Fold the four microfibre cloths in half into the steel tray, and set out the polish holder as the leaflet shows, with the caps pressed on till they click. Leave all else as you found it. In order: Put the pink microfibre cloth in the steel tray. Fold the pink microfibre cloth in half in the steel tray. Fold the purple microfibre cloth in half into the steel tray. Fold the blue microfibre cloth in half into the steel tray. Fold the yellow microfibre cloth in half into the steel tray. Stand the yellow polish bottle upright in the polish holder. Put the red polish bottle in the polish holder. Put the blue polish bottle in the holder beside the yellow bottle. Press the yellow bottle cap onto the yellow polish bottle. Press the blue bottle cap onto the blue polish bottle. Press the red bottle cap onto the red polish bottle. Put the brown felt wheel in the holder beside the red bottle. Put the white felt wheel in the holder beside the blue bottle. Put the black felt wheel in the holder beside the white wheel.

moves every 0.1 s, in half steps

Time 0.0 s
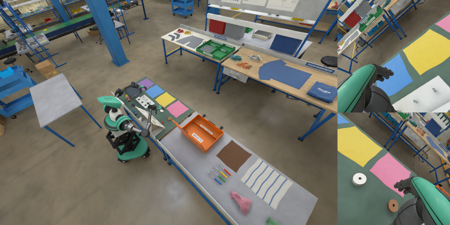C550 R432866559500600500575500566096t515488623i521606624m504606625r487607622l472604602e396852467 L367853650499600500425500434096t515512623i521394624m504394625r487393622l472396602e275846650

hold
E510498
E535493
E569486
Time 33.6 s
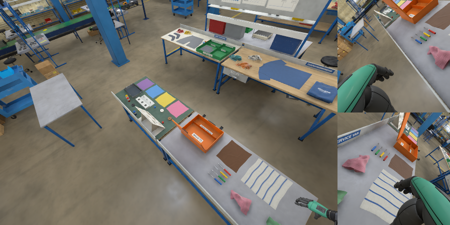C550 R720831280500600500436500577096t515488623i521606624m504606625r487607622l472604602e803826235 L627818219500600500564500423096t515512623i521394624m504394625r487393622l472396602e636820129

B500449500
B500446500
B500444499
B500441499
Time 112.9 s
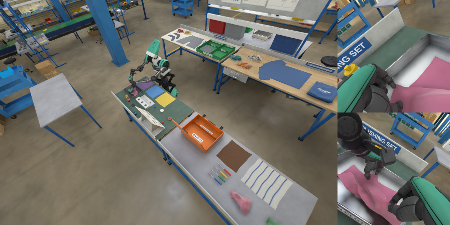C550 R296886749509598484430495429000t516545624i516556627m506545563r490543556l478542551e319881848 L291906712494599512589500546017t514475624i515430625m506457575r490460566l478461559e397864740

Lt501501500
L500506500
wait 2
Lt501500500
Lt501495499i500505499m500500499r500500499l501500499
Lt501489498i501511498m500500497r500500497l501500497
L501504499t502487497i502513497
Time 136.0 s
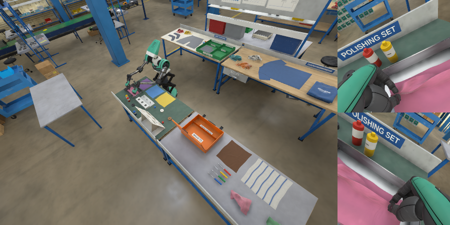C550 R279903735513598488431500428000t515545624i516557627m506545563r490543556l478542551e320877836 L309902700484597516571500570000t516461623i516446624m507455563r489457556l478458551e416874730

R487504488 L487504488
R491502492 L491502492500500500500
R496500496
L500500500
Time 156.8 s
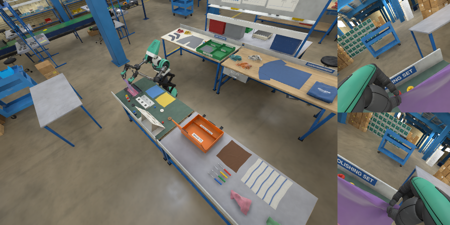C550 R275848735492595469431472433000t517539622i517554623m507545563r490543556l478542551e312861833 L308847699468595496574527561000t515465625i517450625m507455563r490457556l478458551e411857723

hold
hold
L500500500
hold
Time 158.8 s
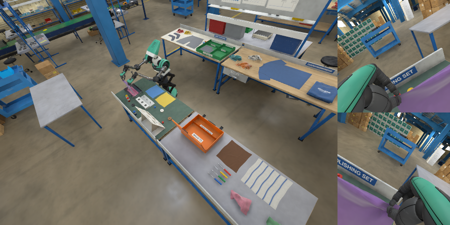C550 R271852732493595469430473434000t517539622i517554623m507545563r490543556l478542551e313861831 L304851695468595497574527561000t515465625i517450625m507455563r490457556l478458551e409856724

R497528497501500499500 L497528497501500499500
R503528503503500497500 L503528503503500497500
R512524511503500497500 L512524511e513512495
R519520518503500497500 L519520518501500499500
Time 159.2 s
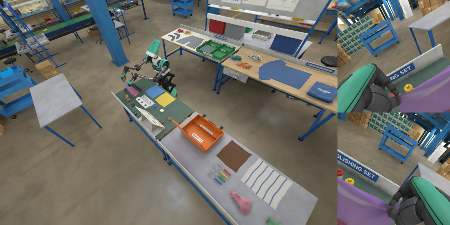C550 R272858732494595471430475433000t517539622i517554623m507545563r490543556l478542551e313863832 L304857696470595498574525562000t515465625i517450625m507455563r490457556l478458551e411859724

R525520520503500497500 L525518520501500496500
R526518522 L526520522
R522520521503500497500 L522520521503500497500
R520522519 L520522519503500497500
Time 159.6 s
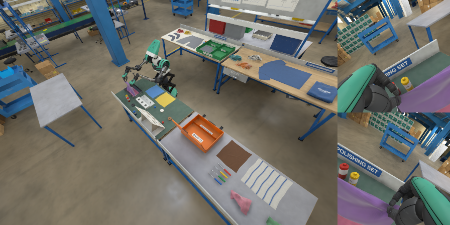C550 R277863737496596472429478433000t517539622i517554623m507545563r490543556l478542551e314868836 L309861700472596499575523562000t515465625i517450625m507455563r490457556l478458551e415864724

R519522518503500497500 L519520518503500497500
R519522518503500497500 L520522516503500497500
R520522516503500497500 L520522516503500497500
R520522516503500497500 L520522516503500497500
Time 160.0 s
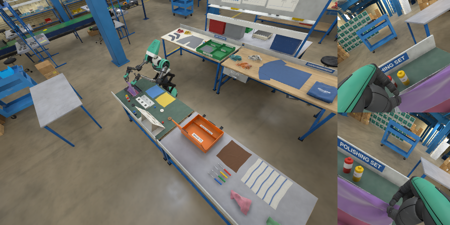C550 R281868741498596474429480433000t517539622i517554623m507545563r490543556l478542551e315872840 L314866704473596501575520563000t515465625i517450625m507455563r490457556l478458551e419868724

R519522518503500497500 L519522518
R517522516503500497500 L517522516503500497500
R519524515503498497500 L517524516
R519524515503498497500 L517522516503500497500
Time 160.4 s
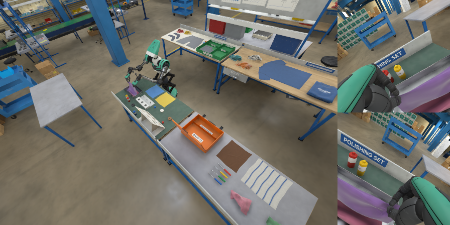C550 R285873744500597475429482432000t517539622i517554623m507545563r490543556l478542551e316875844 L317871708475597503575518563000t515465625i517450625m507455563r490457556l478458551e422872724

R519524518503500497500 L520524516501502496500
R519522518503500497500 L520524516501502496500
R519522518503500497500 L519524518503500497500
R519522515 L517522516
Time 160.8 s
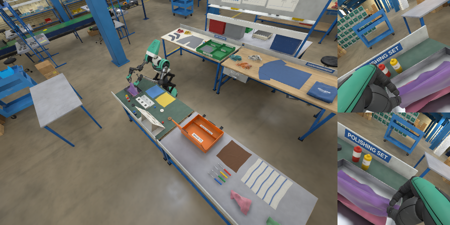C550 R289878748502597477428485432000t517539622i517554623m507545563r490543556l478542551e318879848 L322876711477597504576515563000t515465625i517450625m507455563r490457556l478458551e426875725

R519522515501500499500 L517522516503500497500
R519524518503500497500 L519522518
R519524518503500497500e504508523 L520522516503500497500
R517522516503500497500 L520524516503500497500
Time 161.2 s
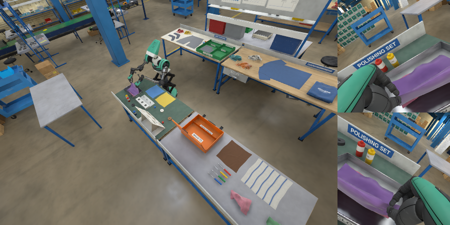C550 R293883752503598478428487432000t517539622i517554623m507545563r490543556l478542551e319881853 L326881715479598506576513563000t515465625i517450625m507455563r490457556l478458551e430879726

R519522515 L517522516
R519524515503500497500 L517524516501500496500
R519524518 L519524518
R519522518503500497500 L519524518503500497500
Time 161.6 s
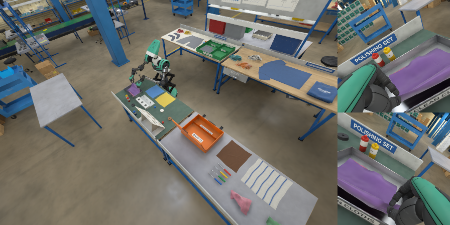C550 R297888755505598480428489432000t517539622i517554623m507545563r490543556l478542551e321884857 L330887719481598507576511564000t515465625i517450625m507455563r490457556l478458551e434881727

R517522516 L517522516e523508499
R516520515 L517520514501500499500
R512516511501500499500 L513516509501500499500
R509510505 L507510507
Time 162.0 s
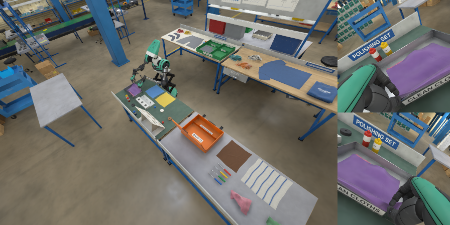C550 R301893758506598481428491432000t517539622i517554623m507545563r490543556l478542551e322886861 L333891722482598508576509564000t515465625i517450625m507455563r490457556l478458551e438883728

hold
R501500501 L501500501
hold
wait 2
R497500497 L497500497
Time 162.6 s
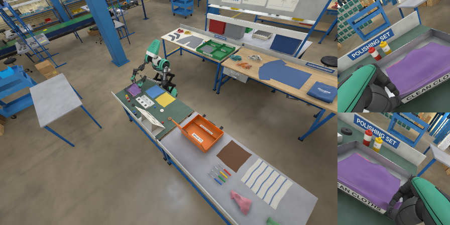C550 R301893759506598481428491432000t517539622i517554623m507545563r490543556l478542551e322886861 L334892722482598508577509564000t515465625i517450625m507455563r490457556l478458551e439883728

R494500495501500499500 L494500495501500499500
R490500490 L488500489
R485500486501500499500 L484500485501500499500
R483502484503500500500 L480502484
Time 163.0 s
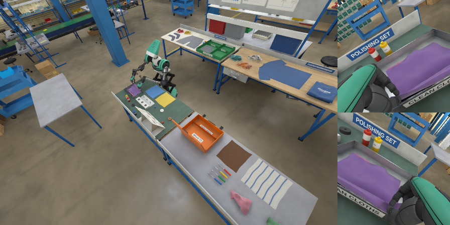C550 R299894756507598483428493431000t517539622i517554623m507545563r490543556l478542551e322885859 L331892719483598509577507564000t515465625i517450625m507455563r490457556l478458551e436883727

R481500482503500500500 L480502484500500497500
R481500482501500499500 L480502481500500497500
R481500482501500499500 L480502481501500499500
R481502482501500499500 L481502482501500499500
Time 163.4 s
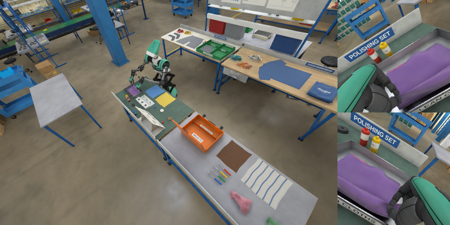C550 R294894752508598484428495431000t517539622i517554623m507545563r490543556l478542551e321884854 L326893715485598510577505564000t515465625i517450625m507455563r490457556l478458551e432881727

R481502482 L481502482501500499500
R480502484501500499500 L480502484
R478502482 L480502481501500499500
R480500481 L480502481
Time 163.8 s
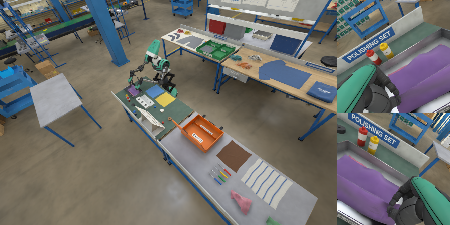C550 R290895748509598485428497431000t517539622i517554623m507545563r490543556l478542551e320882850 L322893711487598511577503564000t515465625i517450625m507455563r490457556l478458551e428879727

R481502482501500499500 L478500482501500499500
R480502484 L481502482
R478502482501500499500 L481502482
R480500481 L481502482500500500500
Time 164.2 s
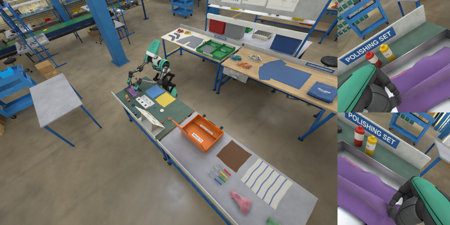C550 R286895744511599487428498431000t517539622i517554623m507545563r490543556l478542551e319880845 L317894708487598512577502564000t515465625i517450625m507455563r490457556l478458551e423876727

R480502481 L480502481501500499500
R478502479500500500500 L477502481
R477502478501500499500 L475502480
R474502478 L477502478500500500500
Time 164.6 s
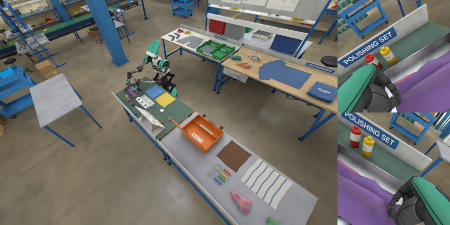C550 R281896740511599487428500431000t517539622i517554623m507545563r490543556l478542551e319877840 L312895703488598513577501564000t515465625i517450625m507455563r490457556l478458551e418873728

R475504480 L478504479501500499500
R483504484500500500500 L481504482
R487504488 L486504489
R496512496 L497512497
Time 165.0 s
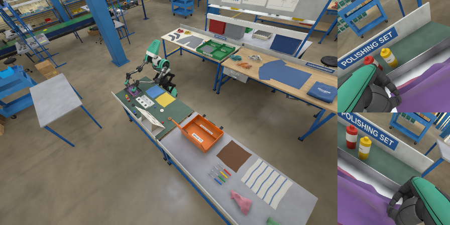C550 R277897737512599488428500431000t517539622i517554623m507545563r490543556l478542551e319875835 L309896700489598514577500563000t515465625i517450625m507455563r490457556l478458551e413870729

R504520504 L504520504
R510522510 L510522507
R512518511 L510518510
R509512508501500499500 L510512510
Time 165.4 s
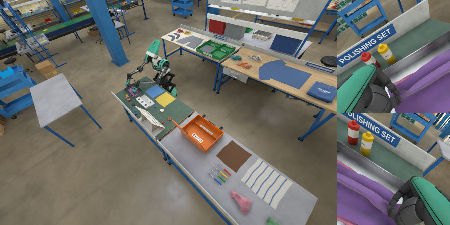C550 R279902738512599488428500431000t517539622i517554623m507545563r490543556l478542551e320877838 L310900702489598513577500564000t515465625i517450625m507455563r490457556l478458551e416873729

R506508505 L507508507
R503502503 L504502501
hold
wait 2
R499500499t500510497i502491497m500500501r500500501l500500501 L499500499t502482493i503515493r500501501l500500501
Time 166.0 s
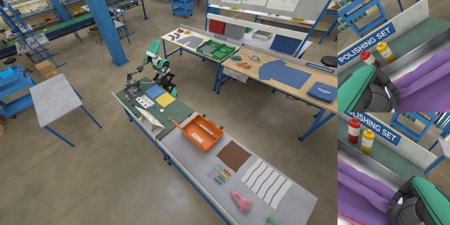C550 R279902739512599488428501431000t517539622i517554623m507545563r490543556l478542551e320878838 L311901702489598513577500564000t515465625i517450625m507455563r490457556l478458551e417874729

R497500497t499497500i500504500m500499505r500499502l500500503 L497500497t501496497i500498499m500501505r500502504l500500503
R494498495t499482502i499519502m500499510r500498505l501498506 L493498496t500513500i498479501m500500506r500502507l501502506
R494498495t498476502i498524502m500500506r500498508l501497507 L494498495t500520500i498472500m500502508r500502508l501502507
R494498495m500500503l501498505 L494498495t500520501i498474500m500500503r500501503
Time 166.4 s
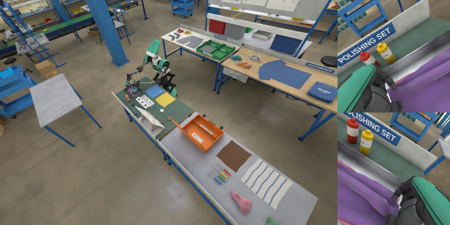C550 R278902738512599488428501431023t515521624i515574625m507544571r490541563l479539557e320877837 L310901701489598513577500564021t515478624i515428625m507457570r490460563l479460557e415873729

R496500496m499500503r500499505 L494500495t500511500i499488500m499500502r500500502l500501503
R496498496t500497500r500500502l500500502 L496498496t500503500i500497500m499500504r500500502
R497498497l500500501 L497496497
R499492499m500500501 L499492499
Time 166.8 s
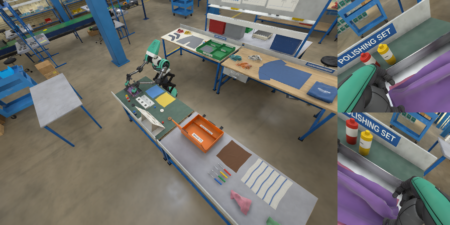C550 R277902737512599488428501431030t515515624i515578625m506543574r490540566l479539560e320876836 L309900700489598513577500564030t515485624i515422625m506457574r490460565l479461559e414872730

R499488499 L499488499r500500501
R500478500 L500478500
R503470503 L501470501
R507460507499500501500 L507462507
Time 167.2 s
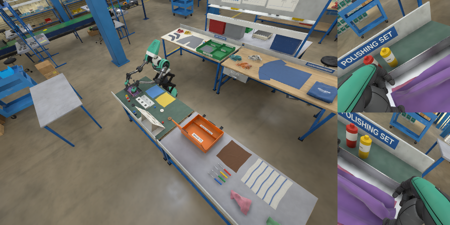C550 R277897737512599488428500431030t515515624i515578625m506543574r490541566l479539560e319875835 L309895700489598513577500564030t515485624i515422625m506457575r490460566l479461559e414871729

R512456511497500503500e491492513 L513456512499500501500
R519456518496500504500e489496520 L519456518497500503500
R523460522 L522460521496500504500
R522470521499500501500 L522470521e519504488
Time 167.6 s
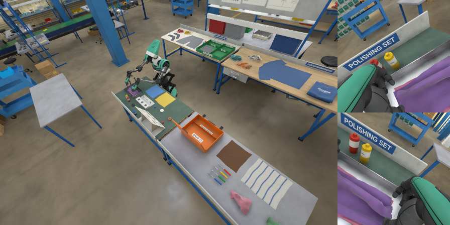C550 R281888741510598486428497431030t515515624i515578625m506543574r490541566l479539560e317875839 L313887704486598511577504564030t515485624i515422625m506457575r490460566l479461559e417871727

R519478515 L519476515
R510488510 L510488510
hold
hold
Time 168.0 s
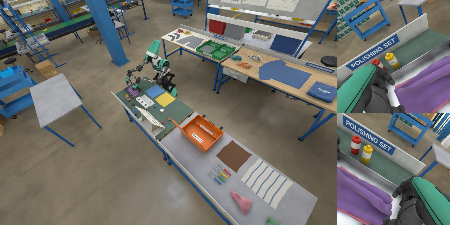C550 R283886742509598485428497431030t515515624i515578625m506543574r490541566l479539560e317875841 L315885705486598511577504564030t515485624i515422625m506457575r490460566l479461559e419871726

hold
R499502499t500503500i500497500
R496508499503500500500t500505500i500495500
R490516499504500501500t500505500
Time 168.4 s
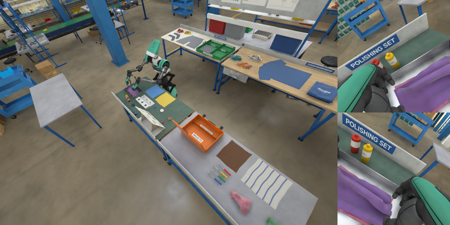C550 R282887742510599487428498431026t515519624i515575625m506543574r490541566l479539560e317875841 L315885705486598511577504564030t515485624i515422625m506457575r490460566l479461559e419871726

R486522500507500501500t500501500i500499500
R486526500509500503500t500505499i500495499m500500499l500500499
R489526500509500503500t500501500i500498500m500500501l501500500
R492528500t500505500i500495500m500501500
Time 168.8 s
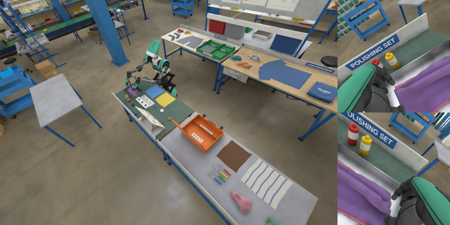C550 R280893742508599492428501431021t515522624i515572625m506543574r490541566l479539559e317874839 L315885705486598511577503564030t515485624i515422625m506457575r490460566l479461559e419871726

R494530500501500501500t501511498i501489498m500500498r500500497l500500498
R496532502t500502500i500498500m500501500r500499500l500500501
R496530502t500496501i500504501m500500501r500500501l500500501
R497530503
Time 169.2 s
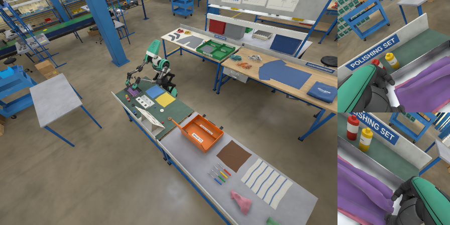C550 R278900743508599493428501431018t515524624i516570625m506544574r490540566l479539560e318876840 L315885705486598511577504564030t515485624i515422625m506457575r490460566l479461559e419871726

R499528501
R500520500i499501500
R500514500
hold
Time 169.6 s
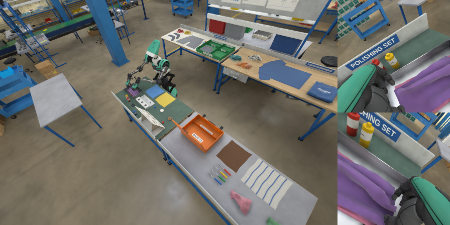C550 R278904743508599493428501431021t515522625i515572626m506544574r490540566l479539560e319878841 L315885705486598511577503564030t515485624i515422625m506457575r490460566l479461559e419871726

hold
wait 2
R500502500
R501508499
R503512500
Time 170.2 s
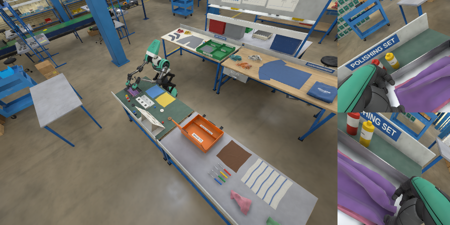C550 R278905743508599493428501431021t515522625i515572626m506544574r490540566l479539560e319878841 L315885705486598511577503564030t515485624i515422625m506457575r490460566l479461559e419871726

R501510501
R500508500
hold
R500504500
R500504500t500500499
hold
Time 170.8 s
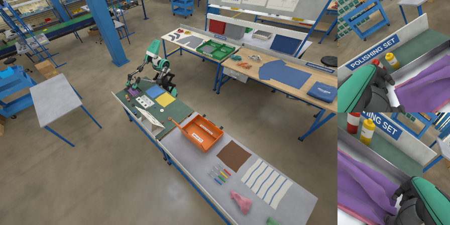C550 R278907743508599493428500431021t515522624i515572625m506544574r490540566l479539560e320879841 L315885705486598511577504564030t515485624i515422625m506457575r490460566l479461559e419871726

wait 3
Rt500497500i500503500
R499504499t500496500i500504500
R496504496t500493501i500507500
R496502496t500493501i500508500
